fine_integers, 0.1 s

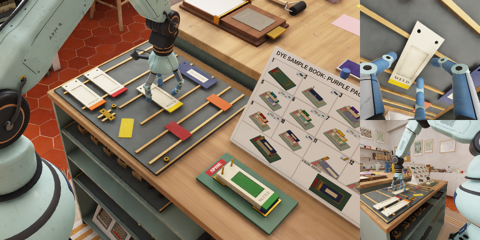R 531 88 33, 1 0 -100, 100 1 1, 71, tips 0 -62 147, 30 17 146, -29 17 147. Base. Camera -174 -639 880, 53 48 -70, 70 -72 3
53149,8772,3278,22103,22241,64,7055,0,-6167,14662,2952,1720,14624,-2935,1716,14686,0,0,0

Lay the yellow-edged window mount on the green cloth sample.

53233,8699,2528,22099,22233,89,7038,0,-6171,14658,2930,1717,14624,-2978,1767,14677,-5,14,0
